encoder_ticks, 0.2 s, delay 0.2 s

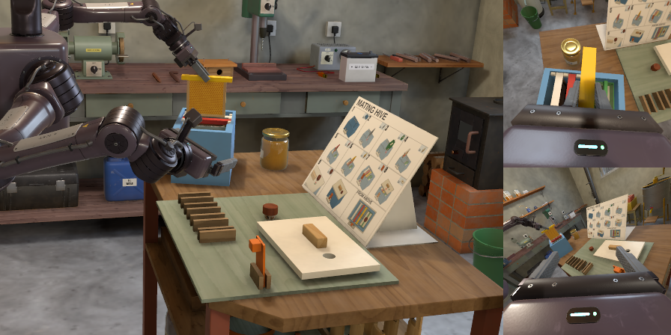R joints 116 134 -91 102 -65 59 -115, 323 -506 372, 76 63 -15, 56 -76 -34, 110. L joints 124 59 -124 75 -46 23 -90, 684 380 331, 60 -30 -74, -45 -89 0, 27. Torso joints 816. Base. Camera -218 -1780 792, 43 85 -31, 90 -43 5
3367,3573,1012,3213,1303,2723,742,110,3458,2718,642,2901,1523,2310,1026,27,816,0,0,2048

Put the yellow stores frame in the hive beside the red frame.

3367,3573,1012,3212,1303,2723,741,110,3448,2720,641,2893,1533,2312,1019,0,816,0,0,2048
